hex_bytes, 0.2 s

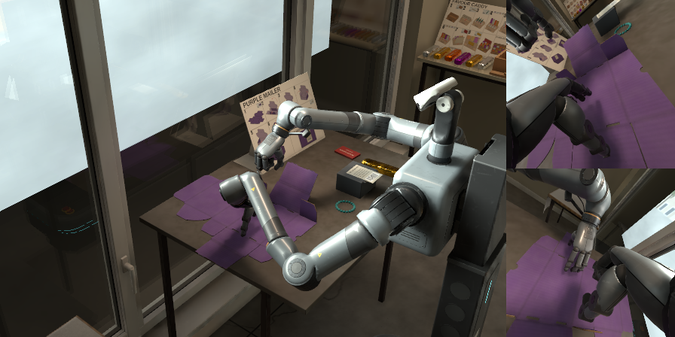R 53 1089 1737, 0 100 0, -80 0 -60, 11, tips 17 15 108, 25 42 64, 6 44 75, -13 40 67. L -12 1208 1606, -1 100 0, -39 -1 -92, 96, tips 17 12 122, 29 -106 123, 6 -106 125, -18 -107 121. Camera 1263, 0 53 85, 100 0 0

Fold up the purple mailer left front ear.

7FC8247F87FD7FE785E25800800800800800800800800800800800800927A717957DB81D5A7000800800800800800800800800800800800800
